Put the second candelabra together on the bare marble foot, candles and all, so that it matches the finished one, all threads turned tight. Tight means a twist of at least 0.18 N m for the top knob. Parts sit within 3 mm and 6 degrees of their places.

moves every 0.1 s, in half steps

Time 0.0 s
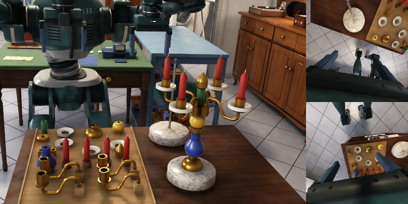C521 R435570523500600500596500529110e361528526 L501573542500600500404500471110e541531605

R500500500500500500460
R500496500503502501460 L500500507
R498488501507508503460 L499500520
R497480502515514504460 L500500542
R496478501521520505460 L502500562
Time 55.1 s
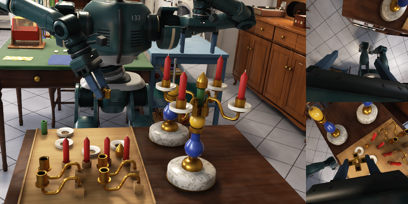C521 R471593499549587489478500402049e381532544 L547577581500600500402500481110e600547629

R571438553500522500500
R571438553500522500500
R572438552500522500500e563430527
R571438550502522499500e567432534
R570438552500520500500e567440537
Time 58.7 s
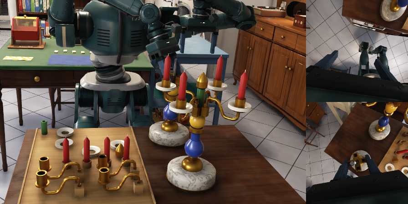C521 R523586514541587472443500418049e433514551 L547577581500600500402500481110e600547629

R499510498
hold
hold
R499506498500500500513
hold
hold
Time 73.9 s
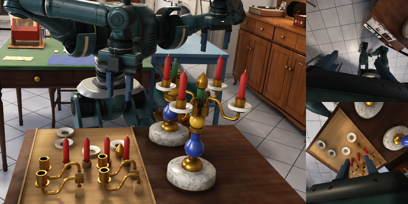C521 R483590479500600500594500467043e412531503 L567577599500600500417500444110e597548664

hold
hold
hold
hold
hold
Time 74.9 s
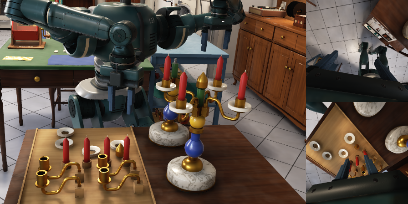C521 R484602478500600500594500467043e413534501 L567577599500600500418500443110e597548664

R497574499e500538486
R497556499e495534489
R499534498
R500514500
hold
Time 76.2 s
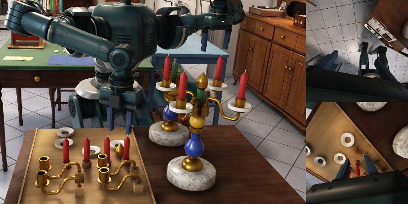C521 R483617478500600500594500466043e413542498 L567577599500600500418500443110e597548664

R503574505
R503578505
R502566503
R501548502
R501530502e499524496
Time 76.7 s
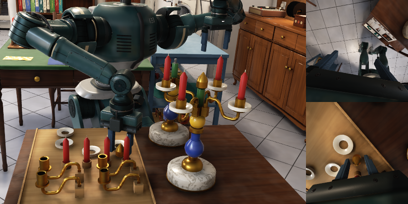C521 R484634479500600500594500466043e417549495 L567577599500600500418500443110e597548664

R501514502
hold
hold
R500498500500500500460
R500498500502500499460
R500500500502500499460
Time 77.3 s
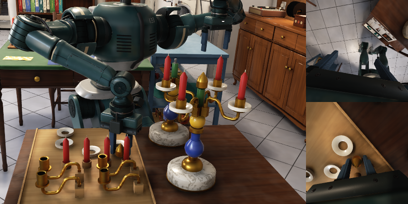C521 R484635480500600500594500466031e416551495 L567577599500600500418500443110e597547664

hold
hold
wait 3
R500488500
R499470503
R504442512
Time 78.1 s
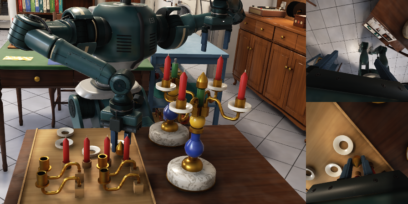C521 R484632480500600501594500466027e415550495 L567577599500600500418500443110e597548664

R508422529
R513414547498500501500
R519414560
R526412562e512452511
R531410559e522450511
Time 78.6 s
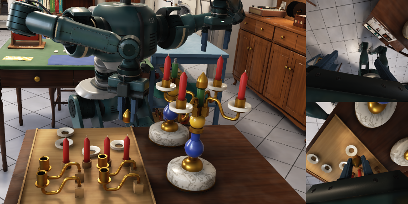C521 R489609492500600499594500466027e415540498 L567577599500600500418500443110e597548664

R537410550e530452511
R544408543e537454511
R550408534e545454513
R554408526e552456515
R560408517e559458518
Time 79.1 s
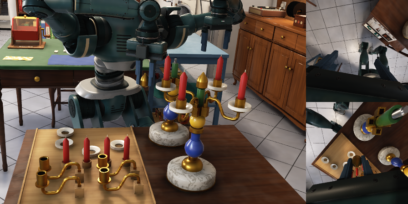C521 R501584503500600500594500466027e426528501 L567577599500600500418500443110e597547664

R564410509e565462521
R564418502e566466522
R558430499e562472523
R543450499
R528468498
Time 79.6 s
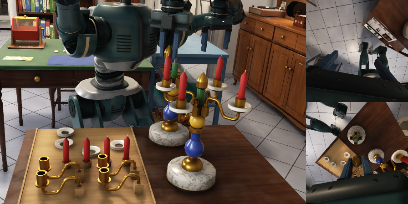C521 R517564504500600500594500466027e442519507 L567577599500600500418500443110e597548664

R513486498
hold
hold
hold
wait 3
R504500512
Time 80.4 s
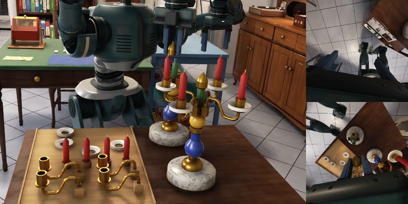C521 R518562503500600500594500466027e444519508 L567577599500600500418500443110e597548664

R509500528
R516498547
R520500557
R513510544
R507522524
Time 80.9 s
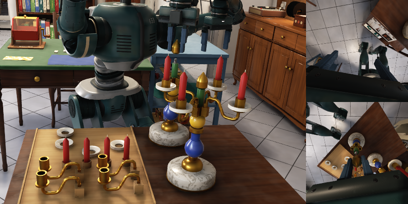C521 R522563514500600499594500466027e448517510 L567577599500600500418500443110e597548664

R504526509
R501524502
R500522500
R500520500
R500514500
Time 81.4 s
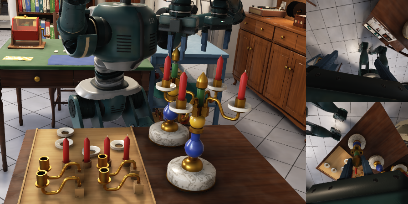C521 R522569516500600500594500466027e448519508 L567577599500600500418500443110e597548664

hold
hold
R502504499502534499500e498488508
R502504499500570500500
R502504499500590500500
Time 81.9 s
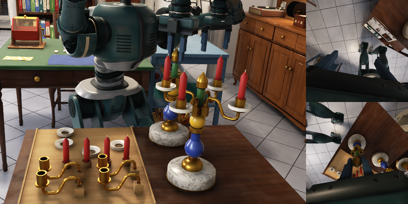C521 R522569516500600500583500444027e447517510 L567577599500600500418500443110e597548664

R502504499500598500500
R502504499501604502500e500472522
R502504499501604502500
R502504499500604500500
R502504499501604502500e502476528
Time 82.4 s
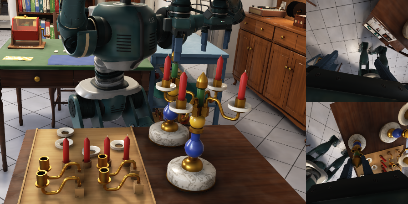C521 R522569516500600500504500400027e447511515 L567577599500600500418500443110e597547664

R502504499501604502500
R502504499501604502500
R502504499500604500500
R502504499500606500500
R502504499501606502500e505488514
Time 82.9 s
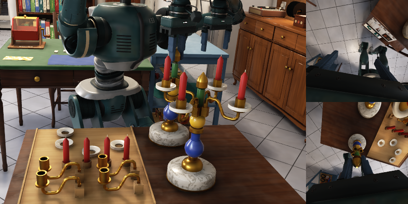C521 R522569515500600500420500440027e448504522 L567577599500600500418500443110e597548664

R502504499500604500500e503498501
R502504499500604500500e502500499
R502504499501604502500e502500503
R502504499501604502500e501500502
R502504499500604500500e501504497
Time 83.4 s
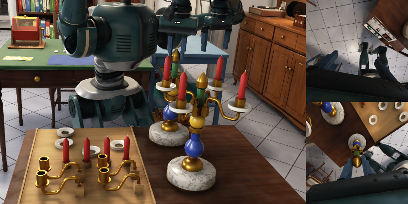C521 R522569515500600500405500532027e448504523 L567577599500600500418500443110e597548664

R502504499501604502500e501504494
R502504499501604502500e503498501
R503504501500596500500
R503504501500584500500
R503504501501550502500
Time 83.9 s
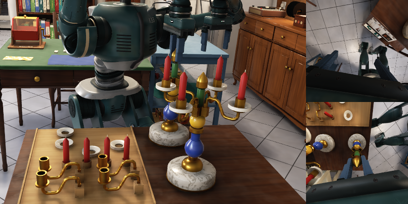C521 R522569515500600500465500594027e449502525 L567577599500600500417500443110e597547664

hold
hold
R502504499500500500510
R502504499500500500508
hold
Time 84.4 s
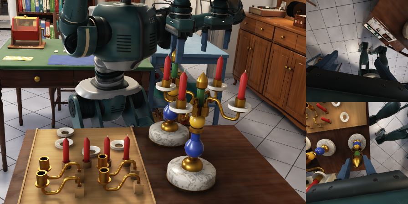C521 R523570515500600500472500596035e449501526 L567577599500600500418500443110e597547664

hold
R501500502500496500500
R501500502500466500500
R500500500500432500500
R499500498502410499500
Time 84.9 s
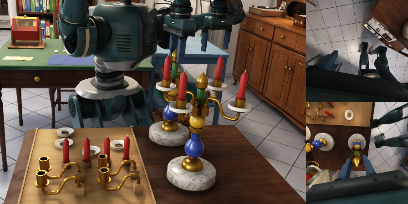C521 R523570516500600500449500586035e449503523 L567577599500600500418500443110e597547664

R499500498502400499500
R500500500500398500500
R500500500500396500500
R500500500499396498500e497524478
R500500500499396498500
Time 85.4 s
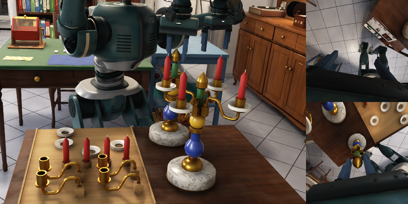C521 R523570515500600500400500507035e447511515 L567577599500600500418500443110e597548664

R500498500500396500500
R500498500500396500500
R500500500499396498500
R500502500499394498500e500520483
R500500500500394500500
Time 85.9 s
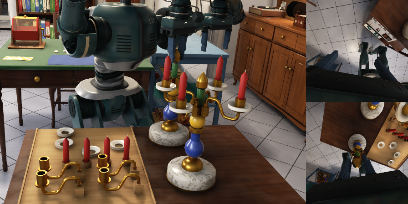C521 R523570515501600500438500421035e447518509 L567577599500600500418500443110e597548664

R500500500500396500500
R500500500500396500500
R499500498500394500500
R499500498500396500500e504520488
R500500500500396500500
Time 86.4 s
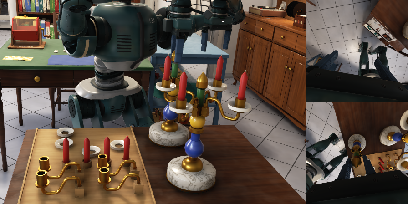C521 R522570515500600500531500405035e449524505 L567577599500600500418500443110e597547664

R501500502500394500500
R500500500499394498500
R499502498499396498500e502518492
R500502500500396500500
R502500499500396500500
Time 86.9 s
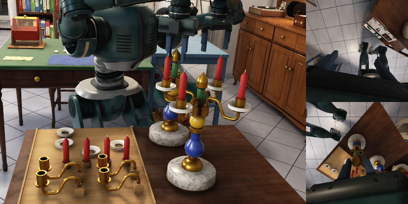C521 R522570515500600500596500473035e450530502 L567577599500600500418500443110e597548664

R500500500500396500500
R500500500500396500500e505516494
R500500500498396501500e499494503
R500500500497396499500
R498500501500396500500e501508497
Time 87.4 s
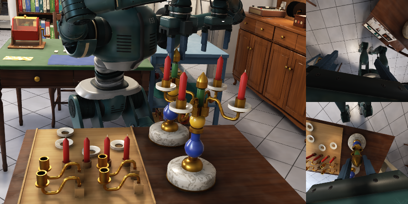C521 R523570515500600500576500565035e451533501 L567577599500600500418500443110e597548664

R500500500500404500500
R502500499500418500500
R500500500500450500500
R497498499500482500500
hold
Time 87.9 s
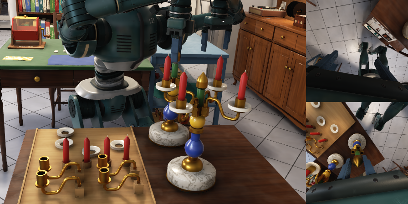C521 R522570515500600500527500596035e452535500 L567577599500600500418500443110e597548664

hold
R500500500500500500465
hold
hold
hold
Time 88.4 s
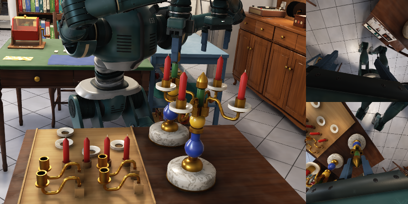C521 R522569516500600500526500596027e452535500 L567577599500600500418500443110e597548664

R499500496
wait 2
R499500496500536500500
R499500496500572500500
R499500496500592500500e495480506
R499500496500600500500
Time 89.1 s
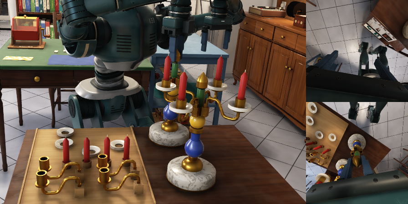C521 R522569516500600500564500577027e451533501 L567577599500600500418500443110e597547664

R499500496500606500500
R499500496501608502500e492478510
R499500496501606502500
R499500496500606500500
R499500496500606500500
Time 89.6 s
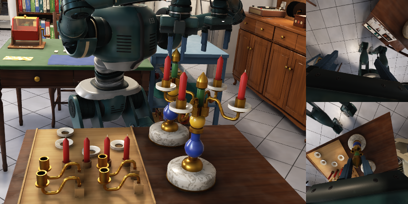C521 R522569516500600500600500491027e449528503 L567577599500600500418500443110e597548664

R499500496500606500500e494474512
R501500497500606500500
R501500497500606500500
R501500497500606500500
R499500498500606500500e494474516
